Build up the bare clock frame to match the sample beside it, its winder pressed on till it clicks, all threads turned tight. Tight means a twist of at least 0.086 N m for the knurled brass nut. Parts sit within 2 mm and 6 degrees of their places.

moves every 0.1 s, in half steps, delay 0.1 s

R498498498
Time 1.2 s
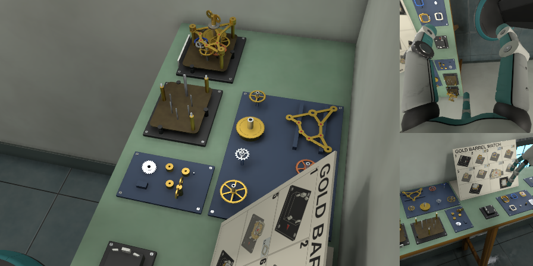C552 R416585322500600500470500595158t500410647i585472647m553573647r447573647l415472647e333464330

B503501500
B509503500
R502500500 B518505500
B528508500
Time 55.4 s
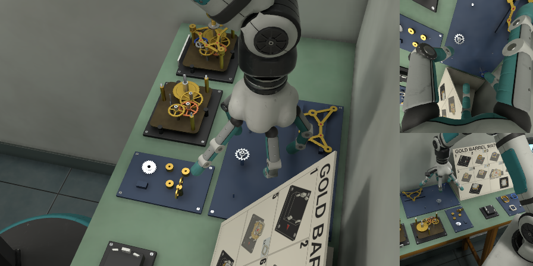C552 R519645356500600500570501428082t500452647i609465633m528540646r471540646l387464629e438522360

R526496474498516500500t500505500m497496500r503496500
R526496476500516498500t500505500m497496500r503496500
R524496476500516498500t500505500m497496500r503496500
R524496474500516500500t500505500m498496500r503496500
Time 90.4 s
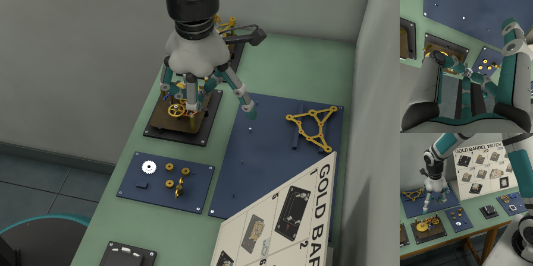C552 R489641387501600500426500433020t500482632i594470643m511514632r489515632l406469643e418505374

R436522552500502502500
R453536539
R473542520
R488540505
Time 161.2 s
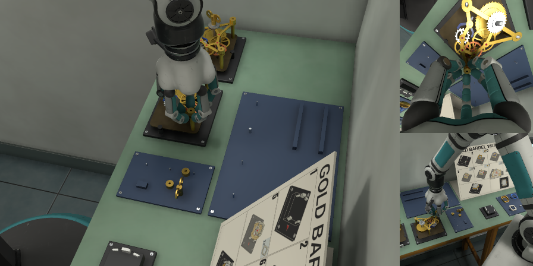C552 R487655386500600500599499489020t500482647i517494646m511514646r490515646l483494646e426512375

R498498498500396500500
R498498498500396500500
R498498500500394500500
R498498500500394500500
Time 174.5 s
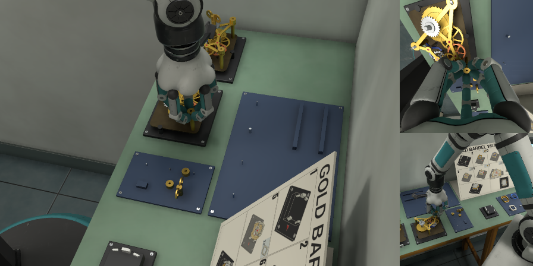C552 R487655386500600500535500406014t500485646i516496645m508512645r491512645l486495645e426512375

R498498498500396500500
R498498500500396500500m500497499
R498500500500394502500
R498500498500394502500i498499499
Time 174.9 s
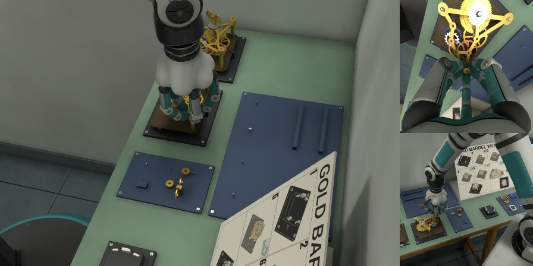C552 R487655387500600500591500459014t500485646i515496645m509512645r491512645l486495645e426512375

R498498498500396500500i499500500m499496498
R498498498500396500500
R498498498500396500500m498496498
R498498498500396500500
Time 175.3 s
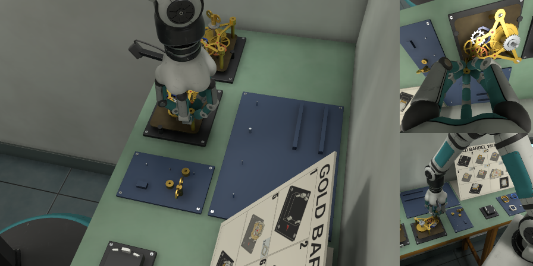C552 R487655386500600500593500536014t500485646i515496645m509512645r491512645l486495645e426512375

R496498498500396500500m498496498
R496498498500394500500
R498498498500394500500
R498498498500396500500m498495497
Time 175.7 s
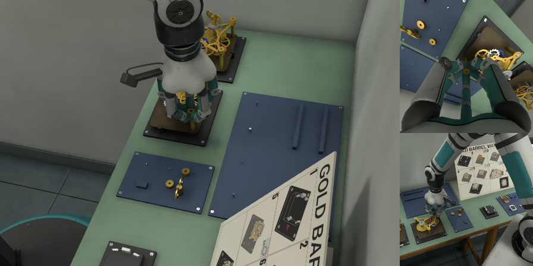C552 R487655386500600500540500592014t500485646i514496645m509511645r490513646l486495645e426512375

R498498498500396500500l501501499
R498498498500396500500
R498498498500396500500r502500499
R498498498500396500500l501502499
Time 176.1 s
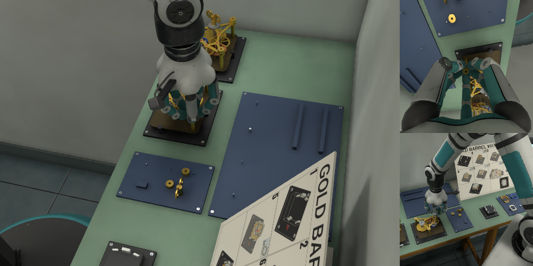C552 R487655386500600500463500593013t500485646i514496645m508510644r491513646l486494645e426512375

R498498498500394500500r502499499
R500498498500394500500t500500501i502499502m501502502r499501501l498502501
R500500500500396500500t500503501i499500502m502504503r500498502l498501501
R498500500500396500500i497500501m502504502r501498501l498500501
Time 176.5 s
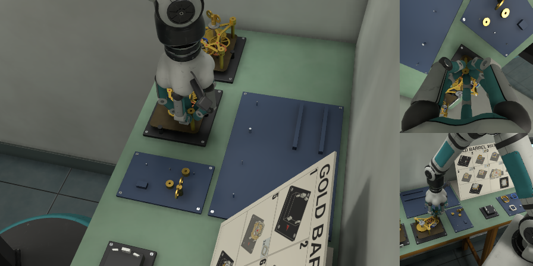C552 R487655386500600500408500539014t500485647i516495647m509511645r491513646l484495646e426512375

R498498498500422500500t500501499i499500500m500501501r500499500l501500500
R496498498500466500500t500504497i496501497m497496498r502497497l506501498
Rt500507495i493502494m494493495r504495495l509503495
Rt500507496i493502496r504495496
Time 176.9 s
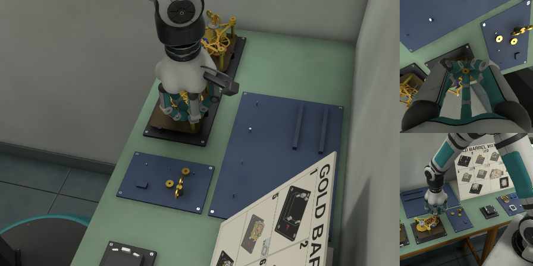C552 R487655386500600500400500505011t500486647i513496645m508510645r492511645l486496646e426512375

R498498498m497495497l507502496
R498496498500528500500t500507497
R498496498500570500500
R498498498500596498500
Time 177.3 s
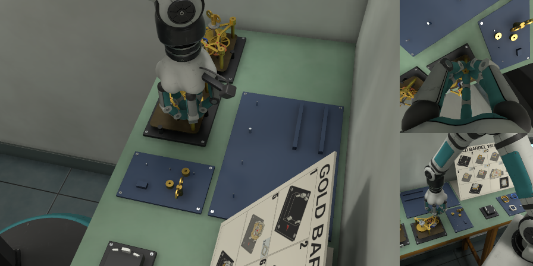C552 R487656386500600500404500529011t500486647i512496645m508510645r492511645l486496645e426512375

R498498498500604498500
R498496498502604500500
R498498498502604500500i495503497m496496497r503495497l507500497
R498498498500606500500
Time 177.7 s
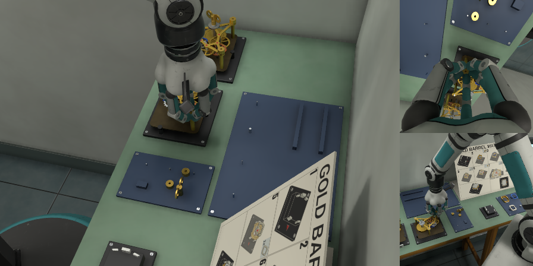C552 R487656387500600500453500588011t500487646i512496645m508510645r492511645l486497645e426512375

R498496498500606500500
R498498498500604500500
R498498498500604500500
R498496498500604500500t500505497m496494497r504494497l508499496
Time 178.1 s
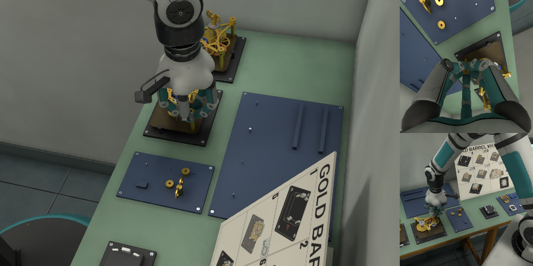C552 R487656387500600500530500595011t500487646i512497645m507511645r492512645l486497645e426512375

R498496498500604500500
R498498496500604500500
R498498496500606500500
R498498496502606500500
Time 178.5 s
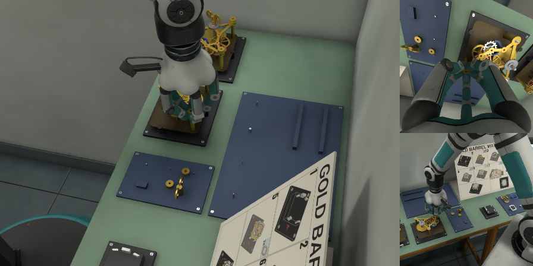C552 R487656387500600500589500546011t500487646i512497645m508511646r492512646l487495645e426512375

R496498496502604500500i494501497m495493496l506501497
R496498496500604500500
R496498498500604500500
R496498498500604500500m494493494r501493496l505502497
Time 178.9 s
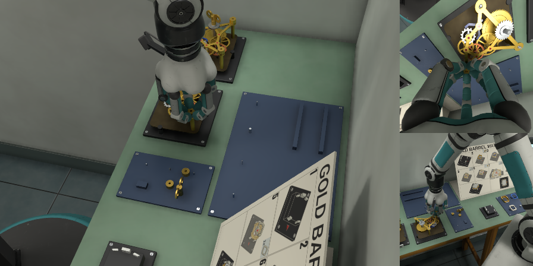C552 R487656387500600500595500469011t500487646i513496646m509511646r493512646l488495645e426512375

R498498498500606500500
R496498496500606500500
R496498496500604500500
R496498498502604500500i493504496r501494497l505503497
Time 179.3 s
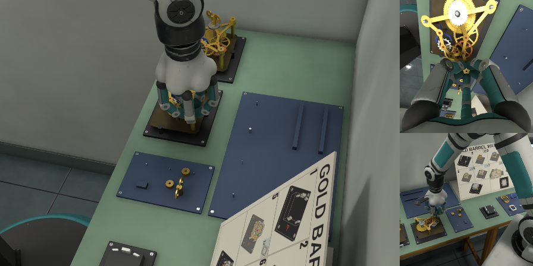C552 R488655387500600500545500411011t500487646i513495646m508510645r493511645l487495645e426512375

R496498498502606500500
R496498498500606500500
R496498498500604500500
R496498498500604500500
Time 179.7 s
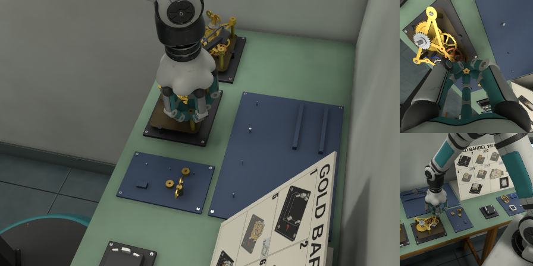C552 R488656387500600500468500405011t500487646i513496646m508510645r492511645l487496645e426512375

R496498498500604500500t500503499i496502498m496496498r501497499l503502499
R496498498500604500500t500501500i499500500m499499500r500499500l501500500
R496498498500592500500t500500499i501500500m500501500r500501500l500500499
R496498498500552500500t500500499m501501499l500500499
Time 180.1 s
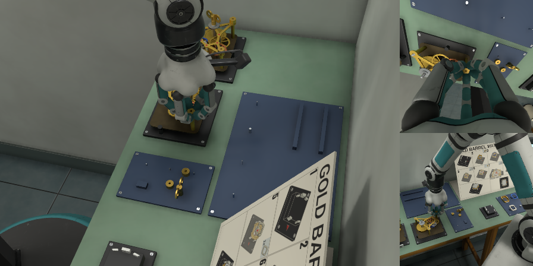C552 R487655386500600500412500453012t500485647i514495646m509511645r492511645l486495645e426512375

R498498498500516500500t500500499i501500499r499501499l499500499
R498498498t500500499i501500500m501502500r499501500l499500500
Ri501500500m501501500l499500500
R498498498500486500500m500500501r500500501
